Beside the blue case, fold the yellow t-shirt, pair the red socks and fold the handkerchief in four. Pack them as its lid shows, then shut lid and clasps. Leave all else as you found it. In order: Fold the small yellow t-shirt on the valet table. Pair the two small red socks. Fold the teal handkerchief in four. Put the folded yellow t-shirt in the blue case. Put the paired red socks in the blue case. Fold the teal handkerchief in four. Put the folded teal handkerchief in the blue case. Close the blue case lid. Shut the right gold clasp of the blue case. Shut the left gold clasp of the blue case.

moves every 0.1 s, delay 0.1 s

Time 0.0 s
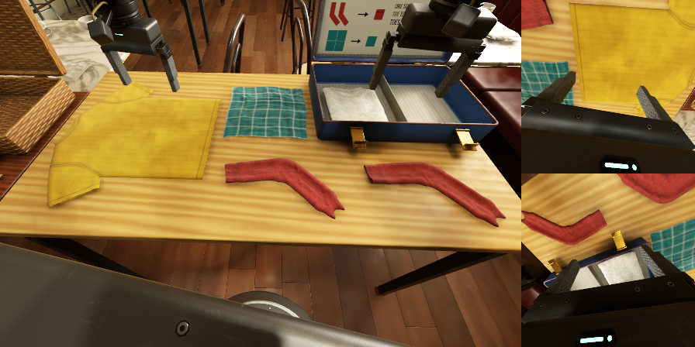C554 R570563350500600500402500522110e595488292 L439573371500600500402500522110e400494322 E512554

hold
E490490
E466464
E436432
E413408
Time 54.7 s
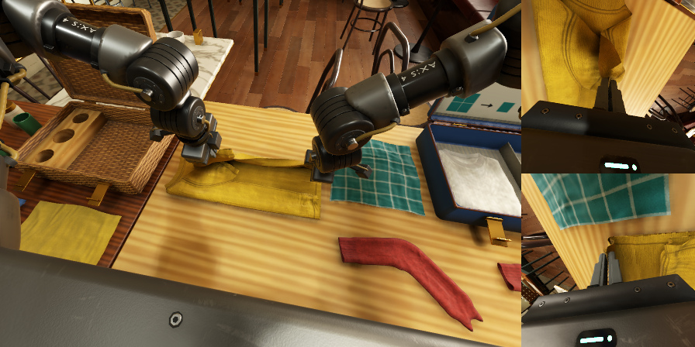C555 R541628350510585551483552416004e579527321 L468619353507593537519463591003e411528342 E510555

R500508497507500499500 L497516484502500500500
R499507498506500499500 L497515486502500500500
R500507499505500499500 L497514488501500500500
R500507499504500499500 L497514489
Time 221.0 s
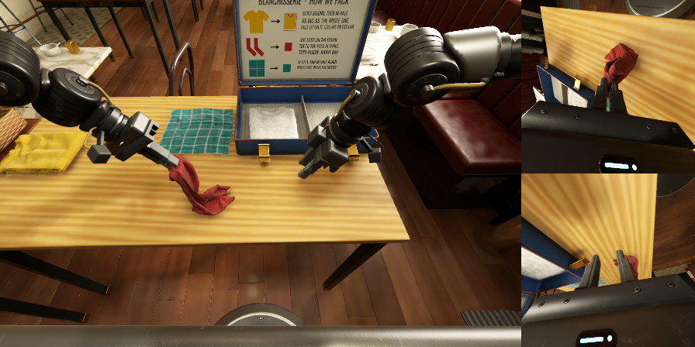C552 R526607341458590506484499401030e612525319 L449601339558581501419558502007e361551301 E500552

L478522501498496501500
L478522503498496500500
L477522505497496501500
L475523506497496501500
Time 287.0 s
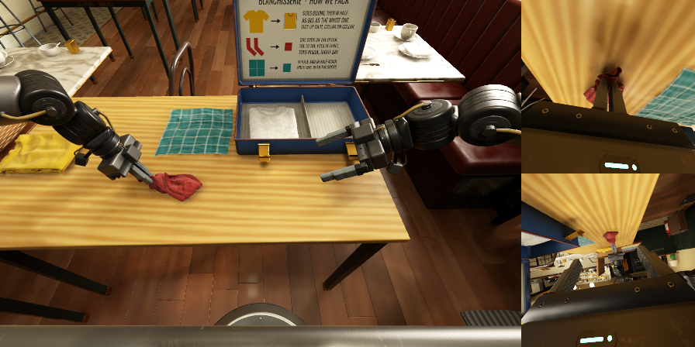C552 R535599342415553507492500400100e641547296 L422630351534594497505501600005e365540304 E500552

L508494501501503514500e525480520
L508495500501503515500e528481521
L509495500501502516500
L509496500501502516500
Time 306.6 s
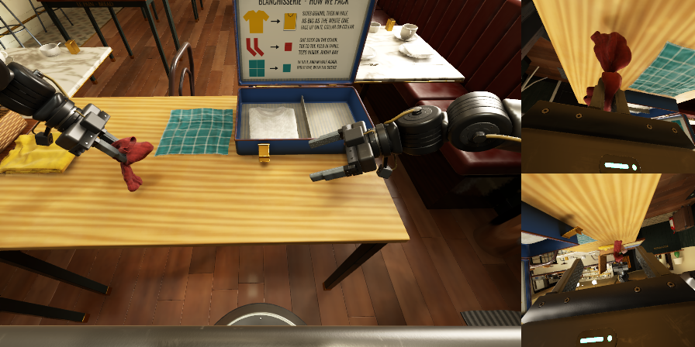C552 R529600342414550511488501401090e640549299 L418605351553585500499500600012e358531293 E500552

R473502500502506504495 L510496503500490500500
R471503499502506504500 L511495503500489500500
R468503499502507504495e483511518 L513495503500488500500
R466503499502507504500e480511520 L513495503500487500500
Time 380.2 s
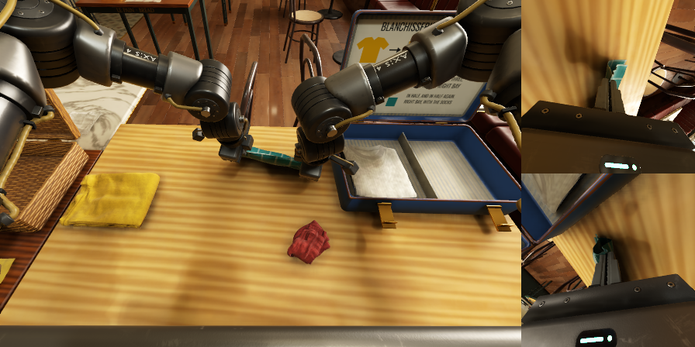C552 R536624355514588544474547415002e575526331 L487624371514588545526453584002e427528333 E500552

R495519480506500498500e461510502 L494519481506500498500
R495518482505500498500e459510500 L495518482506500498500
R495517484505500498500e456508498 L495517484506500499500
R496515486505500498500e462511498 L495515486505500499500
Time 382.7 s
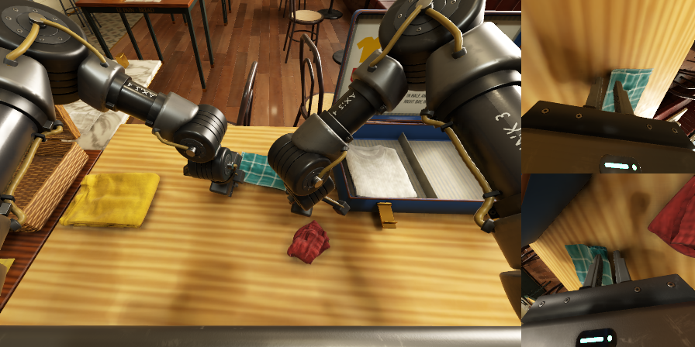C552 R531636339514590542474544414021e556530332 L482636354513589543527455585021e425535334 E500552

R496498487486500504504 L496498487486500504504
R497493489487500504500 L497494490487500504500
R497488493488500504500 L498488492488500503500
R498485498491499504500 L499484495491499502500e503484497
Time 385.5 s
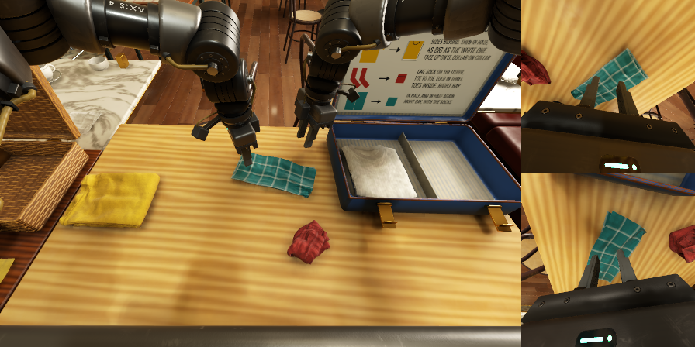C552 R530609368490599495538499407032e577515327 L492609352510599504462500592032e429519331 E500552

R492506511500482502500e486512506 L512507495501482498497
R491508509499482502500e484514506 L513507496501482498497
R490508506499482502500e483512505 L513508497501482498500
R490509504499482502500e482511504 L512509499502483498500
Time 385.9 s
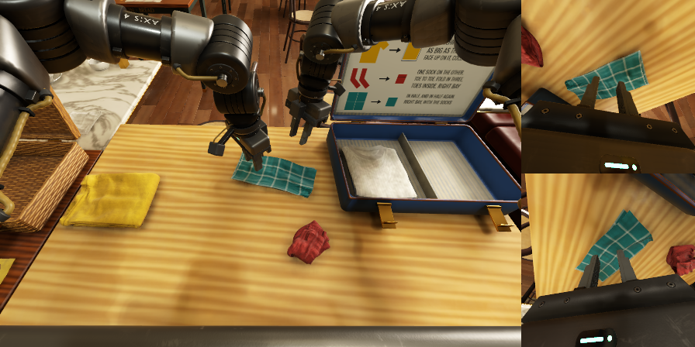C552 R527612373489599491561499421032e570520330 L497612350511599509439500579029e433523332 E500552

R490509503499482501500e481511503 L513509500502483498500
R492509501499485501500e483513504 L511508501502485499500
R493507500499488501500 L509507501501488499500
R494506501499490501500 L508507501501490500500
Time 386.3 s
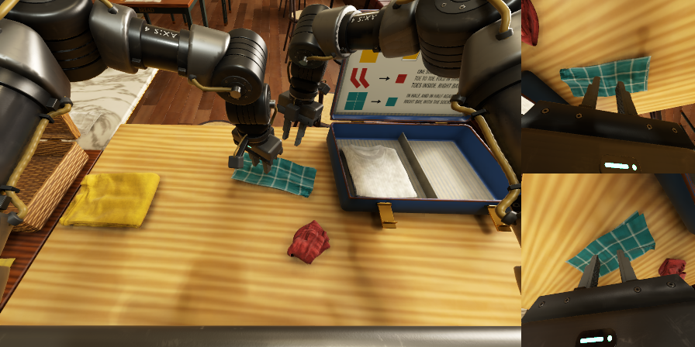C552 R523616374490599486578499438032e563525332 L502615349511598514422500563029e438526333 E500552

R494507501499490500500 L508507501501490500500
R492509501499488500500 L509509502501487499500
R491512502499485501500e479514501 L510512504502485499500
R491514502499485501500e481520502 L510514504502485499500
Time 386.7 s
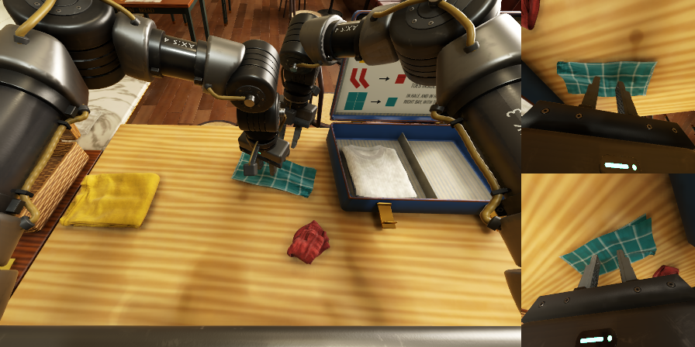C552 R520619375492598483589499453032e554530332 L506619350509598517411500546029e444531334 E500552

R494515501499487501500e482520501 L509514504501487499500
R496515500499490500500 L507514503500490499500
R496515499500492500500 L505514502500492500500
R496514499500494500500 L503514501501494500500
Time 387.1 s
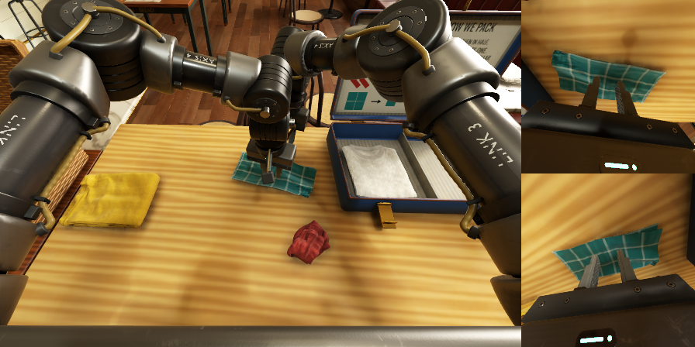C552 R517625375494598480595499469032e548535332 L509624352507598519405500532029e448534334 E500552

R497515499500494500500 L503515501501494500500
R498515499500494500500e494514502 L502516502500494500500
R498516498500496500500e496515501 L502516502500495500500e504519502
R498516497500497500500 L502516501500497500500e501522502
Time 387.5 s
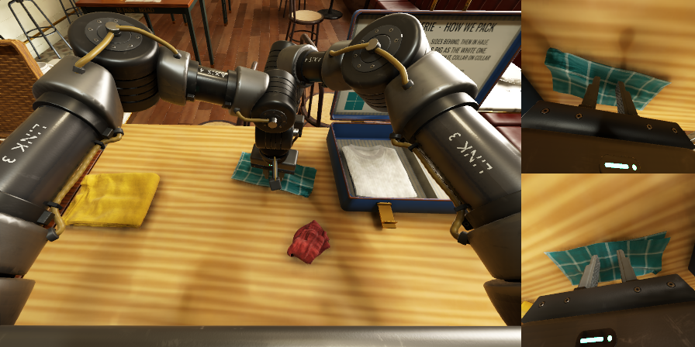C552 R516631375496598479597500477032e545540333 L510631352505598520403500523029e452540334 E500552

R498516497 L501515501e501516501
R499509498 L500510500
hold
hold
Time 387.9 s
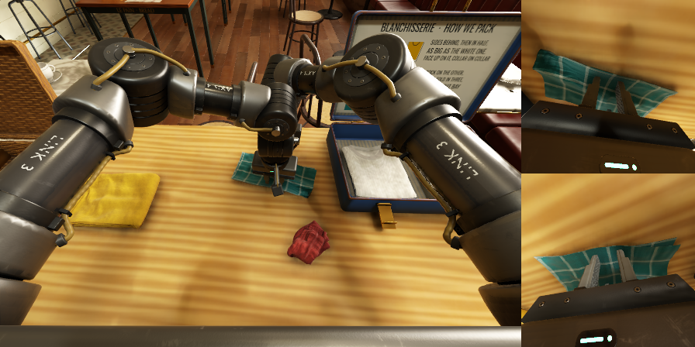C552 R515637373496598479598499480032e545545333 L511637353504598520402500520029e452546334 E500552

R500500500
hold
hold
hold
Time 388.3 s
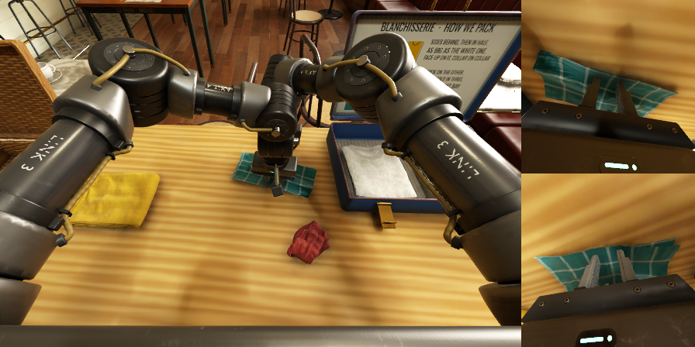C552 R515637374496598479598499480032e545545333 L511637353504598520402500520029e452546335 E500552

L501499500
hold
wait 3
R500501499 L500501500
R500503499 L500502500
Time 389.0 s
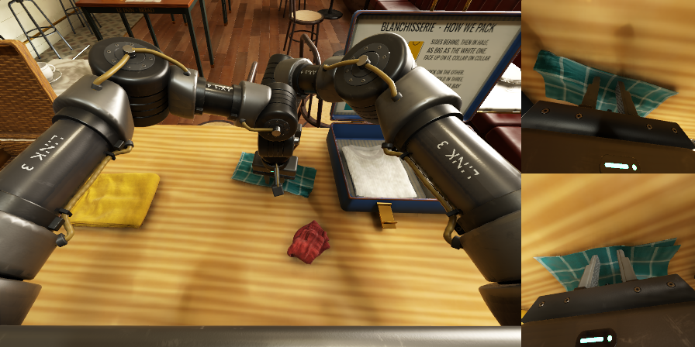C552 R515637374496598479598499480032e545545333 L511637353504598520402500520029e452546334 E500552

R500504499 L501503500
R500503499 L501503501
R500503499 L500503501
R500503499 L500503500
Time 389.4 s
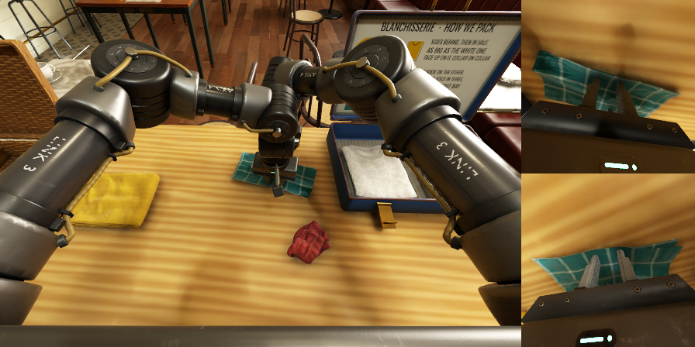C552 R515638373496598479598499480032e545546333 L511638353504598520402500520029e453547334 E500552

R500503499500499500497 L500503500
R500504499500499500496 L500503501
R500503499500500500508 L500503501
hold
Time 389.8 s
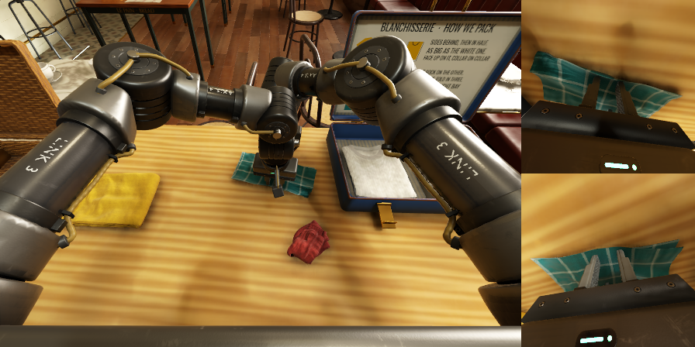C552 R515639374496598480598500481032e545546333 L511639353504598520402500520029e453548335 E500552

hold
R500503500499500499497 L500503501500499500497
hold
R500504499 L500503501500500500500
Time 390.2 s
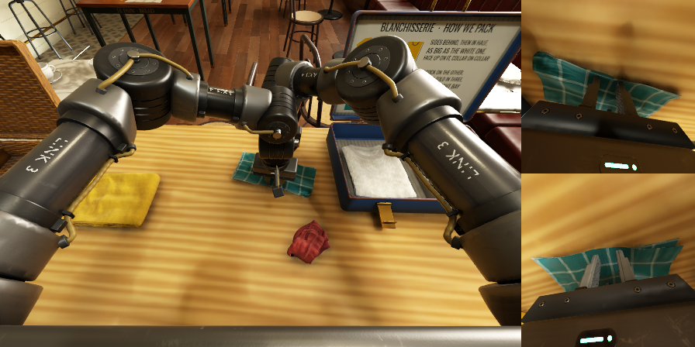C552 R515639374496598480598500480030e545546333 L511639354504598520402500520028e453548335 E500552

R501504500500500500500
R501503500500500500497 L500502501500500500496
L499503501
hold
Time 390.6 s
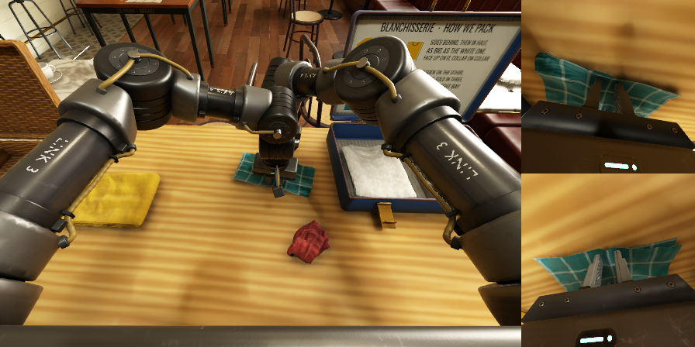C552 R515639374496598480598500480023e545546333 L512639354504598521402500520023e453548335 E500552

hold
R500504499499500500496 L500503501500500500496
hold
R500503500
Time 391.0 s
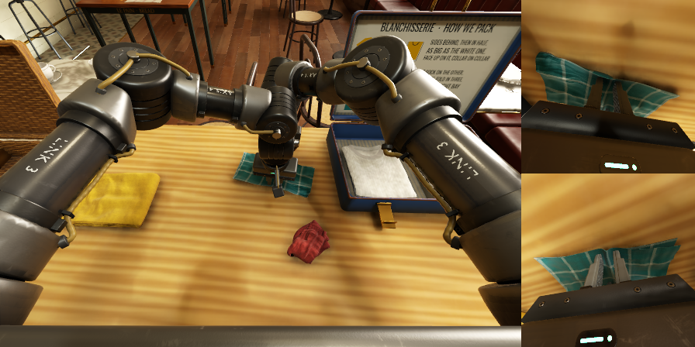C552 R515639374496598480598500480019e545546333 L511639354504598521402500520019e453548335 E500552

hold
R501503499500500500496 L500503501499500500496
R501504499
hold
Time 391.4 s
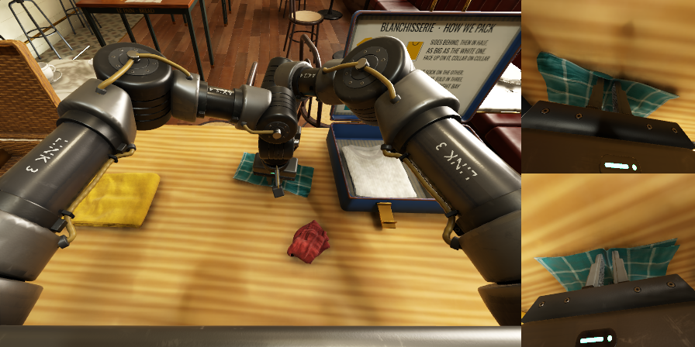C552 R515639374496598480598500480015e546546333 L512639354505598520402500520016e453548335 E500552

R500503500
R500503500499500499496 L499503501500500500495
hold
R501504500
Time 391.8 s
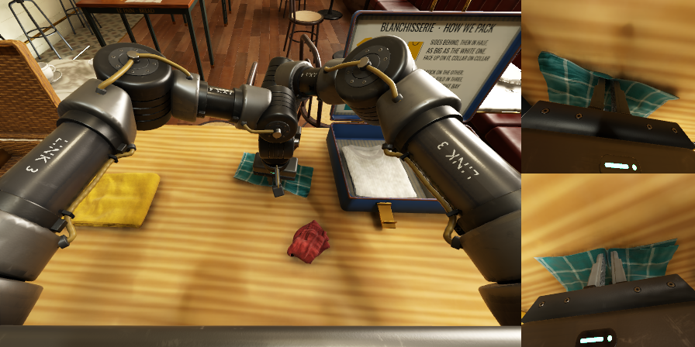C552 R515639374496598480598500480012e545546333 L511639354505598520402500520012e453548335 E500552

hold
R501504500500500500497 L500503501500500501497
L500503501500500501505
R501503500
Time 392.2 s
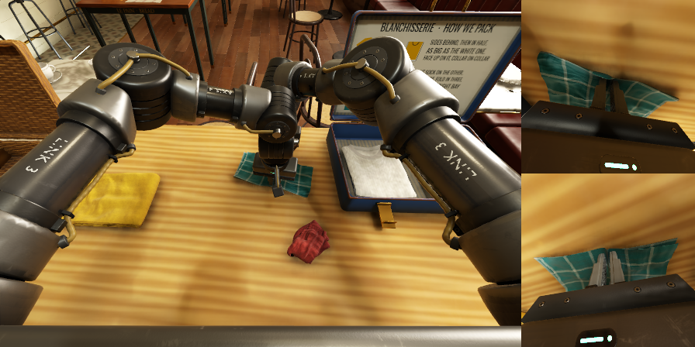C552 R515639374496598480598500480008e545546333 L512639354504598520402500520009e453548335 E500552

L500503501500500500490
R500503500500500500495
L499503500
R500504500
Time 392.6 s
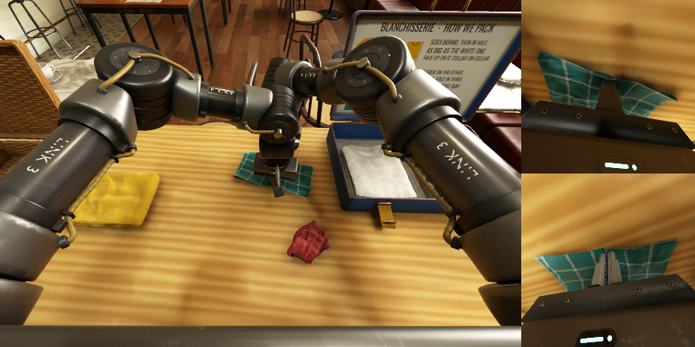C552 R515639374496598480598500480002e545546333 L512639354504598520402500520000e453548335 E500552

hold
hold
R501503500 L499504501
hold
L499503501
R500504500
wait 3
R500501501
hold
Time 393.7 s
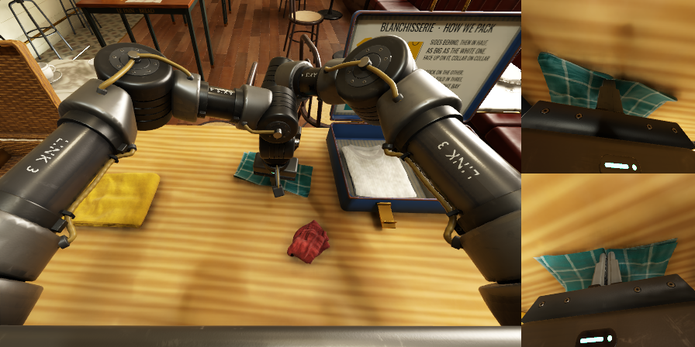C552 R515639374496598480598500480002e545546333 L512639354504598520402500520000e453548335 E500552

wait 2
R500500500
hold
R500501501
R500501501
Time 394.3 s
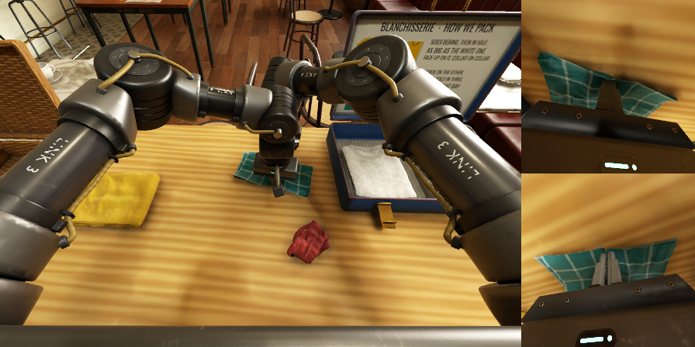C552 R515639373496598480598500480002e545546333 L512639354504598520402500520000e453548335 E500552

hold
hold
R500501501500500500507 L499501500501500500500
R500501501500500500515 L499499499503501500510
R500500500 L499497499504501499507
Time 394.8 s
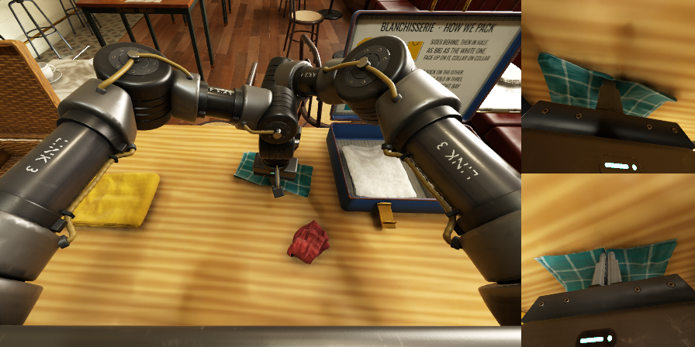C552 R515639374496598480598500480005e545546333 L511639353504598521402500520000e453548335 E500552

R500500499500500500512 L499495499504501499510e495501501
L499495499504502499500e494506502
R500501500500500500506 L500496499504502499517e494507501
L500497499504502499500e495506501
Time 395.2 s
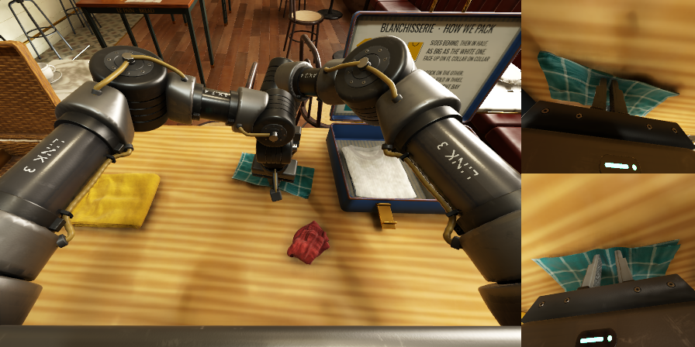C552 R515639373496598480598500480030e545546333 L511638353506596527403500523015e451550335 E500552

R500500500500500500505 L499497499505503499512
R500499501501500500500 L499496499505503499500e493506502
R500498501502499499505 L499497498504503499507e493509501
R501496501504499499500 L500498498503502499500
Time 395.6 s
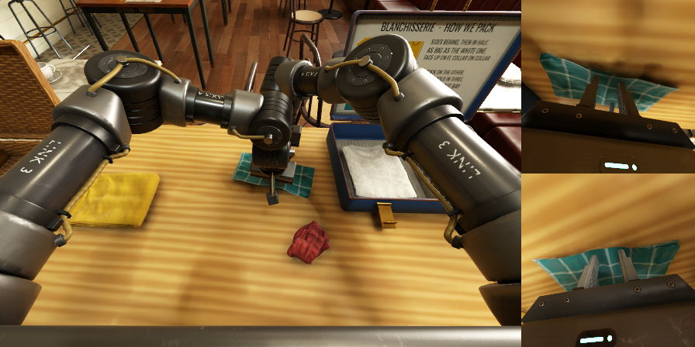C552 R515638374496598481598500480040e545545333 L511635352509594532404500526039e448551335 E500552

R501496502505500499503 L500499499502501499505e496508500
R501498501506500499500e512496502 L500499499502500500500e499510500
R500501500507500499500 L500499499501500500503e498510500
R500503498508500498500 Le499507500
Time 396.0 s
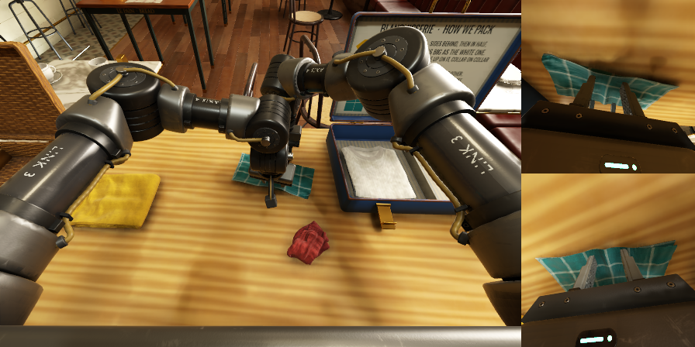C552 R516638374498599488598500481044e549543334 L511635352510593535404500528048e447554335 E500552

R500501499508500498500 L500498500501500500500
R500501498506500499500
R500499499502500500503
R500500500
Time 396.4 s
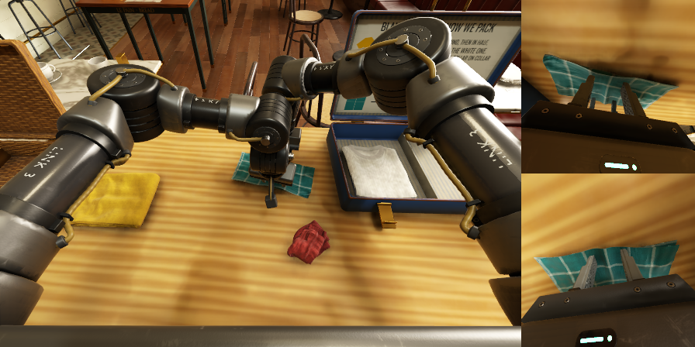C552 R516638374500600498598499481044e554541334 L511634352510593536404500528048e447556335 E500552

R500500500500500500500
hold
R500500500
hold
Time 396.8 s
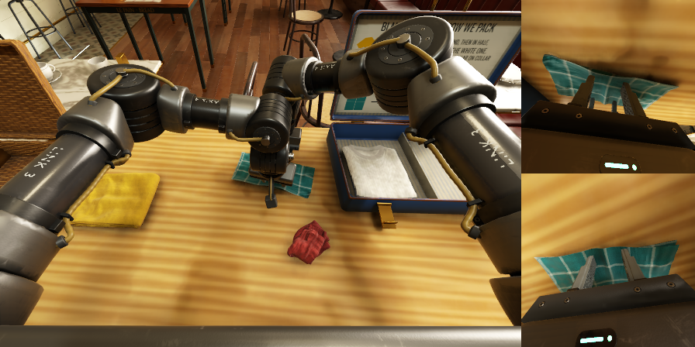C552 R516638374500600498598499481047e554541334 L511634352510593536404500528048e447556335 E500552

hold
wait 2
R500501500
R500502500
R500503500
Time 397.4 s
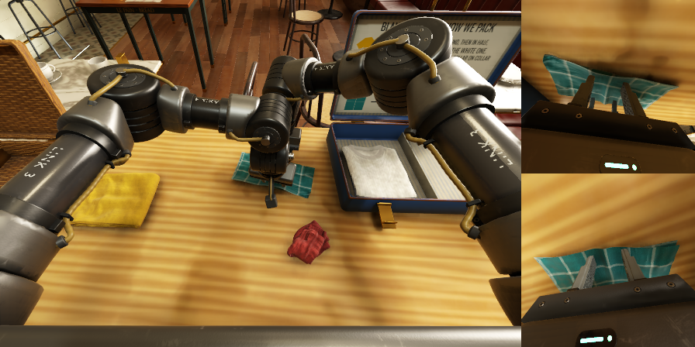C552 R516638374500600498598499481047e554541334 L511634352510593536404500528048e447556335 E500552

R500503500
R500504500
R500504499500500500497
R500504499500500500490
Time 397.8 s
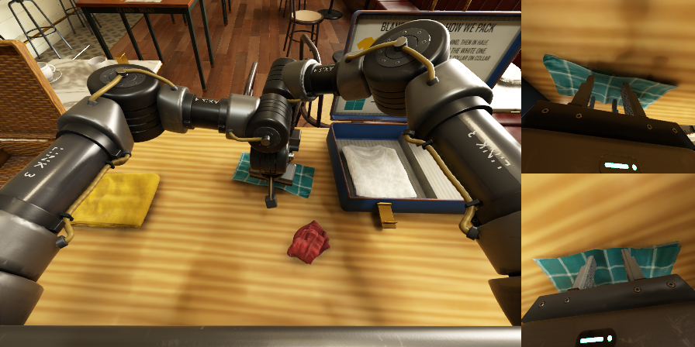C552 R516639374500600498598500481047e554542334 L511634352510593536404500528048e447556335 E500552

R500504500499500500497
R501504500499500500507
R501503499499500500505
hold
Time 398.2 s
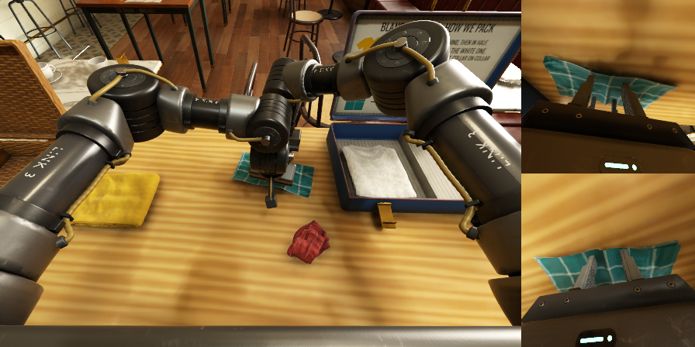C552 R516639374500600498598500481046e554542334 L511634352510593536404500528048e447556336 E500552

R500504499500500499500
R500503500500500499497
hold
hold
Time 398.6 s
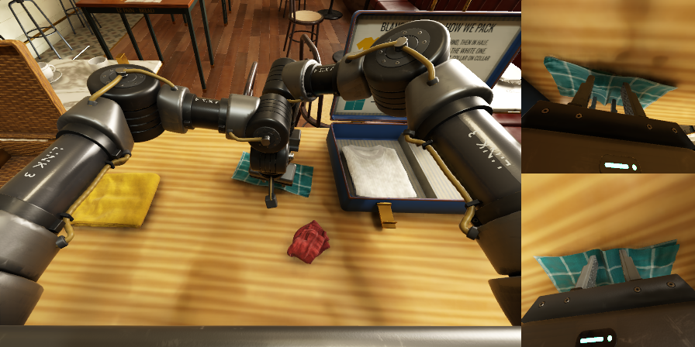C552 R515639374500600498598500481039e554542334 L511634352510593536404500528048e447556336 E500552

R501504499500500500497
hold
R501503499499500500495
hold
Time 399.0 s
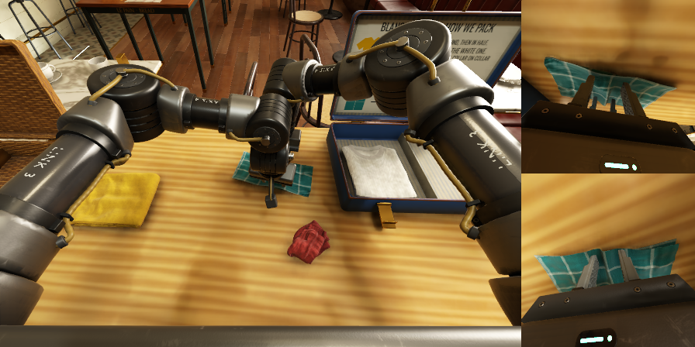C552 R515639374500600499598500481037e555542334 L511634352510593536404500528048e447556336 E500552

R501503500499500499495
R501504500
R500504500500500500495
hold
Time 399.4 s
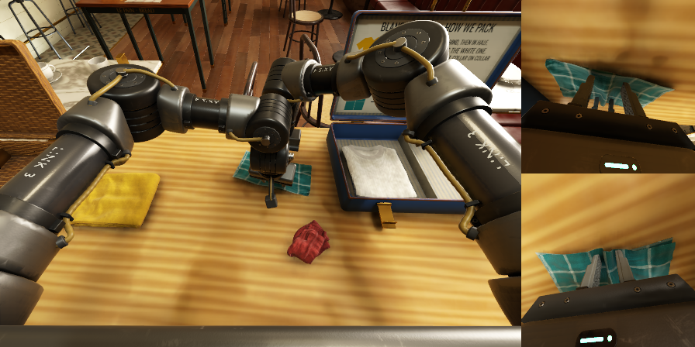C552 R515639374500600498598500481027e554542334 L511634352510593536404500528048e447556336 E500552

R501503499499500500496
hold
R501504500500500499494
hold
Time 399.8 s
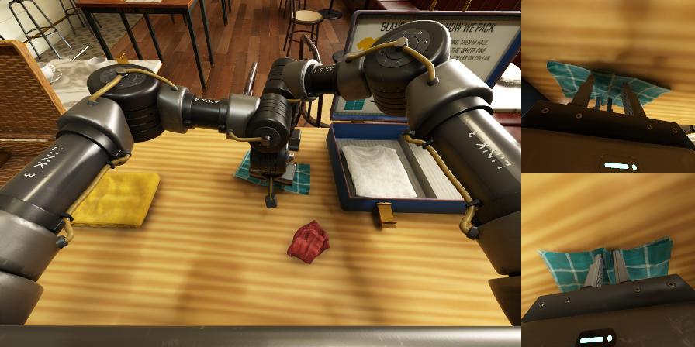C552 R515639374499600498598500481019e554542334 L511634352510593536404500528048e447556335 E500552

R501503499500500500496
R501503500499500500500
R500503500499500500495
R500504499499500500495
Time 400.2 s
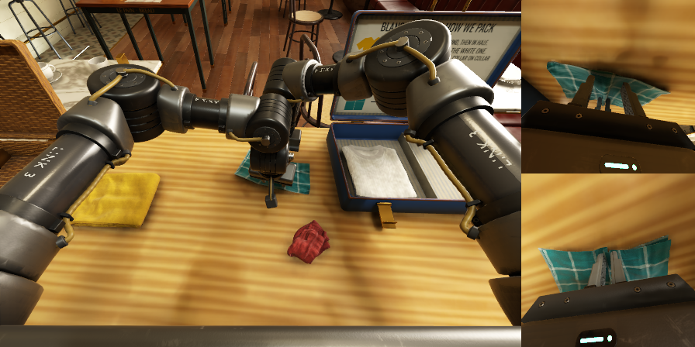C552 R515639374500600498598500481011e554542334 L511634352510593536404500528048e447556336 E500552

R500504499500500500495
R500503500500500500495
R500504500499500500495
hold
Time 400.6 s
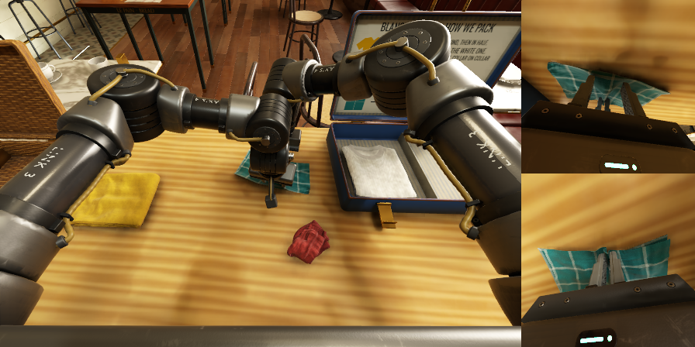C552 R516639374500600498598500481003e554542334 L511634352510593536404500528048e447556336 E500552

hold
hold
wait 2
R500503500498500503500 L499500500498500500500
R500502500495500507500 L498499501496500501500
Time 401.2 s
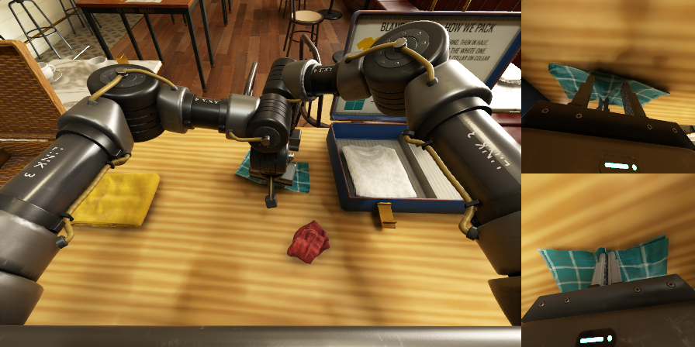C552 R516639374499600497598500481003e554542334 L511634352510593536404500528048e447556336 E500552

R500502500493500511500 L497498501495501501500e499490500
R500501499492501512500 L497497501495501501497
R500501499491501513500 L496497501495501501500e498486501
R500501499491500513500 L496498501495501501500e500489501
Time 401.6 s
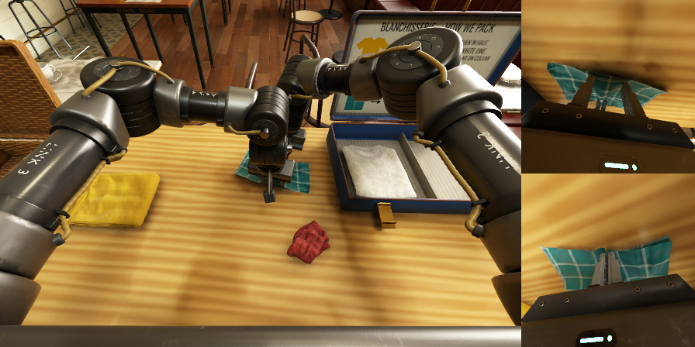C552 R515639374485598488597512479003e560544335 L510634352509595529404500529048e446553336 E500552

R500501499491500512500 L498500501494501502500e503491500
R499501499493501510500 L500502501493500502500
R500501500496501507500 L501503502492500502500e507494499
R500502500498500503500 L500504503490500503500e509492499
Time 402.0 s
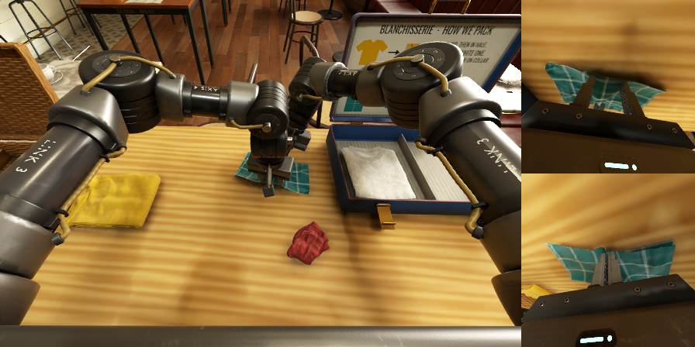C552 R516639374470593479594524476003e564549335 L509635352507598521404500529045e447551336 E500552

L500503504490500503500e515490497
L500504503490500503500e515494497
L500503503491500503500
L500502502492500502500
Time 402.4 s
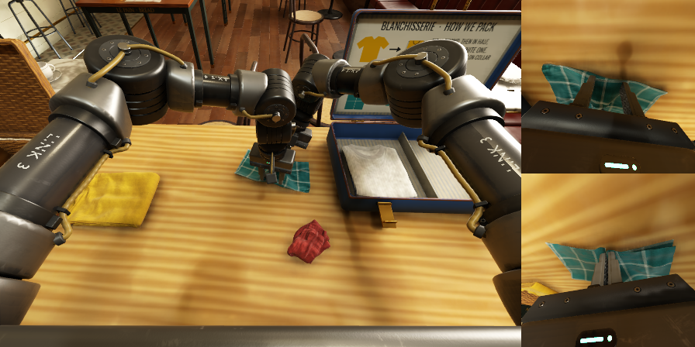C552 R516637374469592478594525476003e565548335 L509635354502600507404500529045e452546335 E500552

hold
L500501501
hold
hold
L501502501
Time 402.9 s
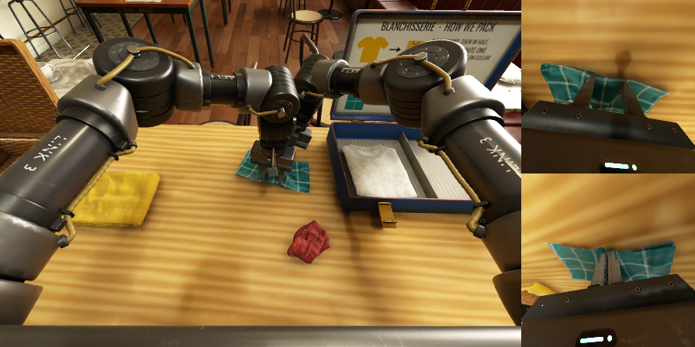C552 R516637374469592477594525476003e565548335 L509635354501600501404501529045e454546334 E500552

L502504502501500501500
L502505503
R500502499 L502504503501500500500
hold
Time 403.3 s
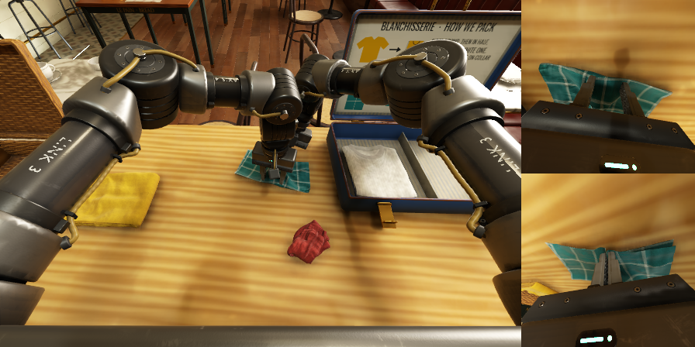C552 R516637374469592478594525476003e564548335 L510637355500600502404500529045e456547334 E500552

hold
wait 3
L500501500
L500503500
L500504500
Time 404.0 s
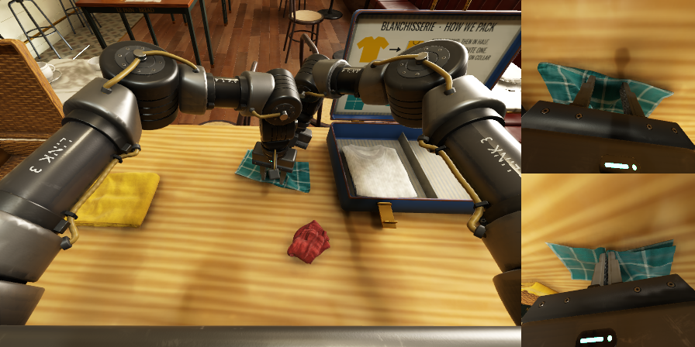C552 R516637374469592478594525476003e565548335 L510637355501600503404500529045e456547334 E500552

L500503500
L500503501
L500504501
L500504500
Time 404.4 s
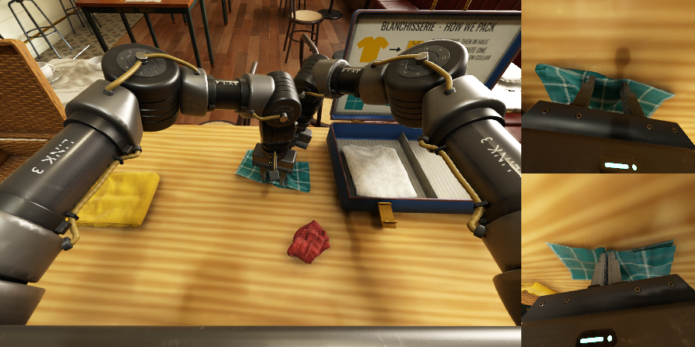C552 R516637374469592478594525476003e565548335 L510638355501600503404500529045e456548334 E500552

L500503500
L500504500
L500504500500500500496
hold
hold
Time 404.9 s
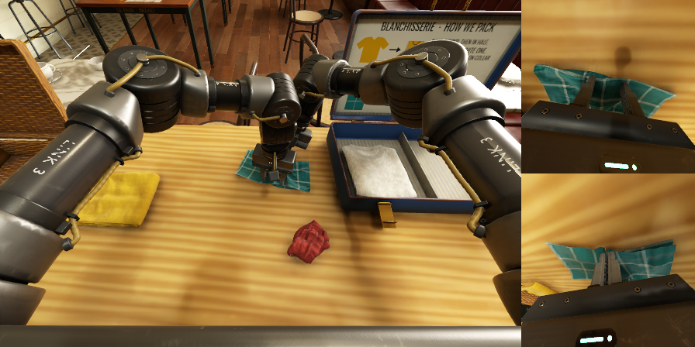C552 R516637374469593478594525476003e565548335 L510639355501600503404500529041e456549334 E500552

hold
L500503500500500501495
hold
L499503500500500500495
